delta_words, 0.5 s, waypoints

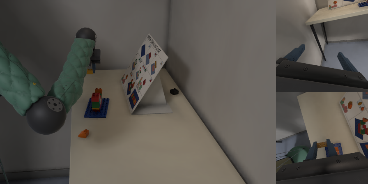R -211 544 1495, -2 86 50, 100 0 4, 31. L -623 699 1630, 84 37 40, 22 44 -87, 110. Base. Camera 1471, 1 40 92, 100 -3 0

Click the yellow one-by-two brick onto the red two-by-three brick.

R right 37 down 4 near 113 cw 2 close 31 L right 0 B500500500
